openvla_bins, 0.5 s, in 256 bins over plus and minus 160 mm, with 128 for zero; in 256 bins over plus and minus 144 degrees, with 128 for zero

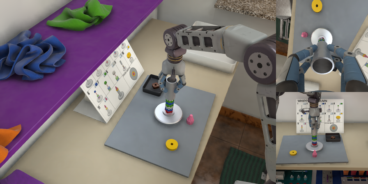R 142 -21 1130, 0 71 70, -99 -7 8, 24, tips 19 -19 146, 18 21 146, -18 23 146, -18 -21 147. Base. Camera 1821, -1 -71 -71

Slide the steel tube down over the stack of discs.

128 129 129 128 127 127 18 128 128 128 128 128 128 128 128 128 128 128 128 128 128 128
